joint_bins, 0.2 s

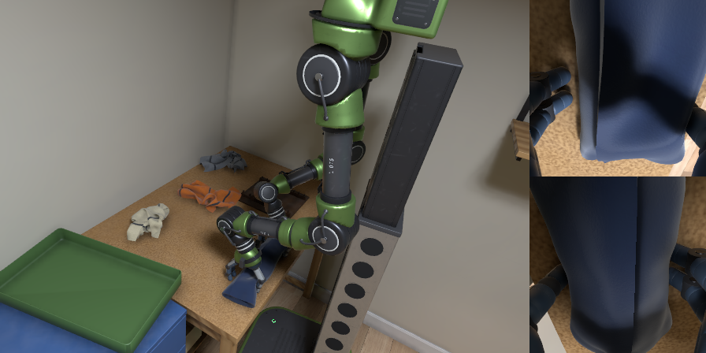R joints -46 -13 85 32 -96 51, 193 -21 16, 1 0 -100, 99 -14 1, 83, tips 0 -50 146, 12 50 147, -12 49 146. L joints -13 -20 90 3 -110 5, 221 183 17, 0 0 -100, -99 14 0, 82, tips 0 50 145, 12 -49 147, -12 -49 147. Torso joints 816. Base. Camera -36 956 939, 25 -81 -52, -92 -37 13

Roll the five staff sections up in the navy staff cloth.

129 128 128 127 127 127 166 128 128 128 128 128 128 128 128 128 128 129 127 128 128 128 166 128 128 128 128 128 128 128 128 128 128 128 128 128
